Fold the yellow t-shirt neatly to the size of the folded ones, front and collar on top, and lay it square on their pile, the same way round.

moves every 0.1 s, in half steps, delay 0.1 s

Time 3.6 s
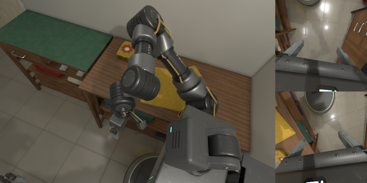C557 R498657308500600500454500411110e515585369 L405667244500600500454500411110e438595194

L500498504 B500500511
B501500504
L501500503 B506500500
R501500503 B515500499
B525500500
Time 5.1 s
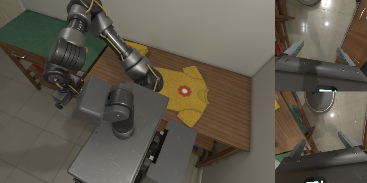C557 R442657333500600500456500410110e460585392 L351667267500600500456500410110e389594215

B559500500
B553500500
B546500500
B537500500
B529500500
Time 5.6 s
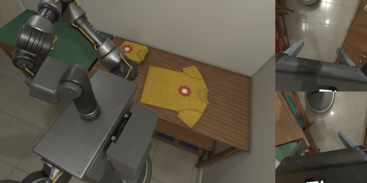C557 R416657346500600500456500410110e433585405 L324668280500600500456500410110e361594228

B519500500
B509500500
B502500498
B500500493
B501500486
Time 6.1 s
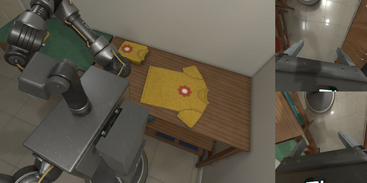C557 R410657349500600500456500410110e425585410 L318667283500600500456500410110e353594233

B501500479
L497502505 B502500473
B503500467
B503500461
B503500456
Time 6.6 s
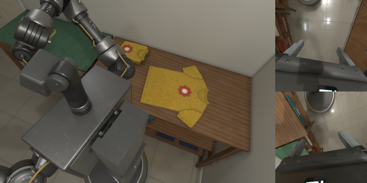C557 R414657356500600500447500415110e433585414 L316667299500600500448500415110e346594244

R502500501 L501500503 B504500451
B505500446
B506500441
B506500437
L502498501 B506500433
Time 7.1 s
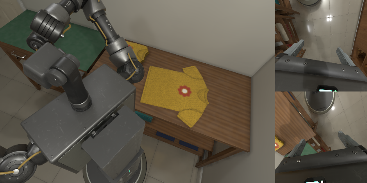C557 R424657370500600500430500429110e458585422 L317668337500600500430500429110e333594278

B506500429
B506500425
R502500501 B507500422
L502500501 B507499419
R502500501 B507499417
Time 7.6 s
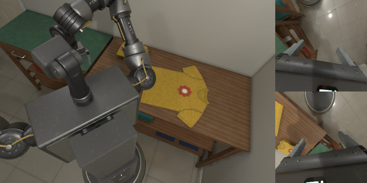C557 R442657383500600500412500452110e489585425 L330667383500600500413500452110e329594322

B507499416
L503498499 B508499415
B508499414
B508499415
B507499415
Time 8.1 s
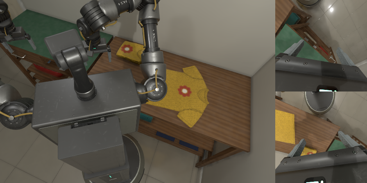C557 R466657392500600500402500482110e524585416 L359667427500600500402500482110e339594370

B507499416
B507499418
B507499419
B507500422
B507500424
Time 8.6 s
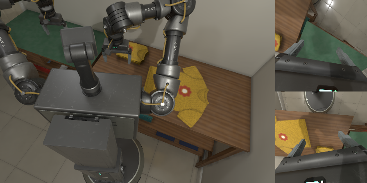C557 R490657393500600500401500513110e553585398 L399667459500600500401500513110e362594410

B507500427
B506500431
B506500433
B505500438
L498500499 B505500443
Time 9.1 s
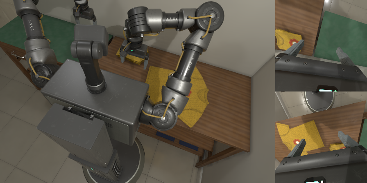C557 R508657389500600500407500536110e569585381 L435667474500600500407500536110e385594434

B504500449
B504500453
L498498499 B504500459
L498498499 B503500465
B502500471
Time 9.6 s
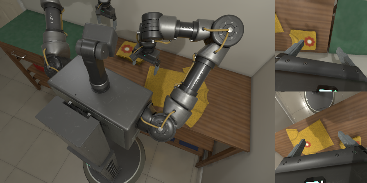C557 R522657382500600500415500553110e581585361 L467667480500600500415500553110e413594451

B502500477
L496500500 B502500483
R497500501 B501500489
L497500501
hold
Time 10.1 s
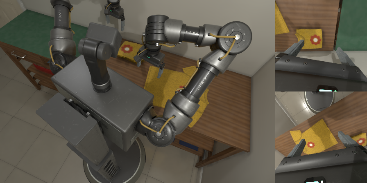C557 R526657380500600500418500558110e583585355 L476667481500600500418500558110e420594455

hold
R505500498500502500500 L503500495500502500500 B500500500
R514502499e509492484 L507500488e501490494
R529506498500506500500e516486468 L513500477500506500500e504480489
R541506496500510500495e522482457 L517500466500510500495e505474482
